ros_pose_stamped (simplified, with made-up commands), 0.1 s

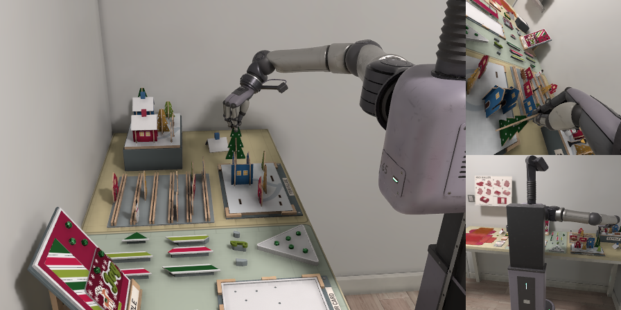R 314 -553 138, 11 10 -99, 81 57 14, 0, tips 12 37 105, 21 42 106, 5 36 104, -8 35 49. Base. Camera 451 622 614, -10 -90 -43, -99 11 1
pose: {position: {x: 0.3139, y: -0.5526, z: 0.1378}, orientation: {x: 0.460, y: 0.885, z: 0.068, w: 0.026}}
gripper: {position: 0.0000}
thumb: {thumb_x: 0.0124, thumb_y: 0.0365, thumb_z: 0.1046}
index: {index_x: 0.0206, index_y: 0.0422, index_z: 0.1056}
middle: {middle_x: 0.0046, middle_y: 0.0361, middle_z: 0.1037}
ring: {ring_x: -0.0082, ring_y: 0.0348, ring_z: 0.0490}
base: {forward: 0.0000, left: 0.0000, turn_left: 0.000}

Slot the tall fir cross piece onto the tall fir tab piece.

pose: {position: {x: 0.3151, y: -0.5526, z: 0.1311}, orientation: {x: 0.461, y: 0.885, z: 0.067, w: 0.020}}
thumb: {thumb_x: 0.0154, thumb_y: 0.0586, thumb_z: 0.0946}
index: {index_x: 0.0160, index_y: 0.0288, index_z: 0.1000}
middle: {middle_x: 0.0039, middle_y: 0.0289, middle_z: 0.0992}
ring: {ring_x: -0.0082, ring_y: 0.0348, ring_z: 0.0481}
base: {forward: -0.0001, left: 0.0000, turn_left: 0.000}
